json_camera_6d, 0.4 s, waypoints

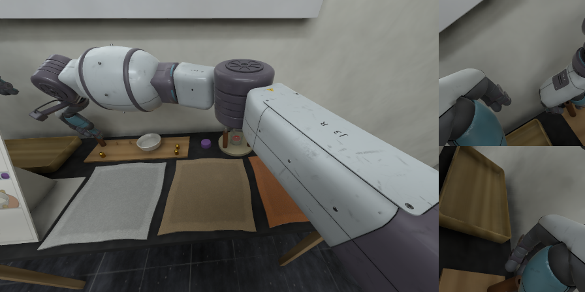R -487 -49 564, 8 60 80, -92 -26 29, 32, tips 22 32 153, 30 84 155, 6 85 155. L -597 -116 363, 0 74 67, 9 67 -74, 119, tips 21 13 152, 30 -130 154, 6 -130 154. Base. Head -5 42. Camera 416, 0 -74 -67
{"right": {"position": [-0.487, -0.049, 0.564], "rotation": [-0.376, 0.760, -0.529, -0.923, -0.258, 0.286], "gripper": 0.032, "thumb": [0.022, 0.032, 0.153], "index": [0.030, 0.084, 0.155], "middle": [0.006, 0.085, 0.155]}, "left": {"position": [-0.597, -0.116, 0.363], "rotation": [0.996, -0.059, 0.065, 0.087, 0.667, -0.740], "gripper": 0.119, "thumb": [0.021, 0.013, 0.152], "index": [0.030, -0.130, 0.154], "middle": [0.006, -0.130, 0.154]}, "base": [0.000, 0.000, 0.000], "head": [-0.087, 0.733]}

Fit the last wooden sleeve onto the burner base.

{"right": {"position": [-0.487, -0.049, 0.564], "rotation": [-0.377, 0.760, -0.529, -0.923, -0.258, 0.286], "gripper": 0.016, "thumb": [0.022, 0.039, 0.153], "index": [0.030, 0.075, 0.155], "middle": [0.006, 0.074, 0.155]}, "left": {"position": [-0.597, -0.116, 0.363], "rotation": [0.996, -0.059, 0.065, 0.087, 0.666, -0.740], "gripper": 0.119, "thumb": [0.021, 0.013, 0.152], "index": [0.030, -0.130, 0.154], "middle": [0.006, -0.130, 0.154]}, "base": [0.000, 0.000, 0.000], "head": [-0.087, 0.733]}
